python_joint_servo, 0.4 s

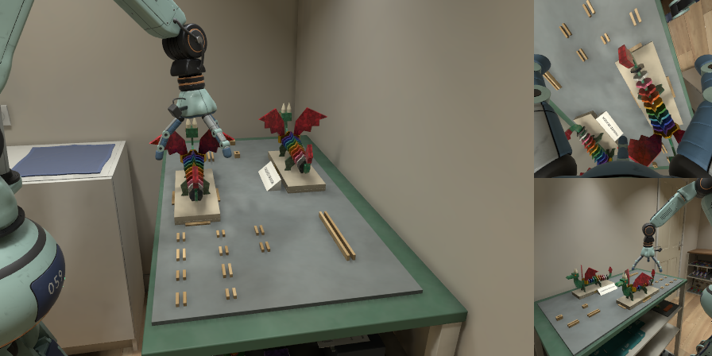R joints -35 17 112 -17 46 -77, 386 221 176, 11 -12 -99, -56 81 -17, 142, tips 0 -101 134, 87 50 134, -88 50 134. Torso joints 310. Base. Camera 425 -735 514, 11 91 -39, 99 -11 1
arm.servo_j([-0.616, 0.296, 1.963, -0.304, 0.811, -1.351])
arm.gripper.move(0.142)
arm.move_thumb(0.000, -0.101, 0.134)
arm.move_index(0.087, 0.050, 0.134)
arm.move_middle(-0.088, 0.050, 0.134)
torso.move(0.310)
base.move(0.000, 0.000, 0.000)

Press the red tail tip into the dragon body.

arm.servo_j([-0.635, 0.355, 1.889, -0.306, 0.870, -1.028])
arm.move_index(0.087, 0.051, 0.134)
arm.move_middle(-0.087, 0.051, 0.134)
